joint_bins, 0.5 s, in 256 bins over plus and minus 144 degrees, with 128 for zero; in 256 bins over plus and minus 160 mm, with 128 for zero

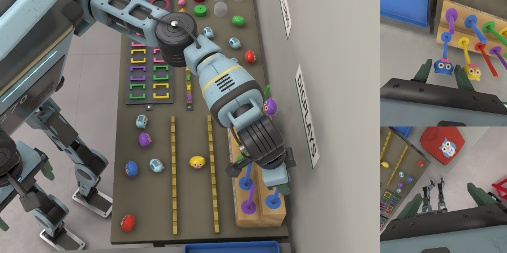R joints 131 49 -66 117 -62 115 -102, 370 -224 397, 0 0 -100, 0 -100 0, 110. L joints 120 4 -97 34 -102 83 -112, 734 167 230, 30 23 -93, -60 80 0, 55. Torso joints 427. Camera 810 -339 1206, -29 44 -85, 83 56 0

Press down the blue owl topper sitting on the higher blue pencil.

128 128 128 128 128 128 128 255 128 128 128 128 128 128 128 79 128
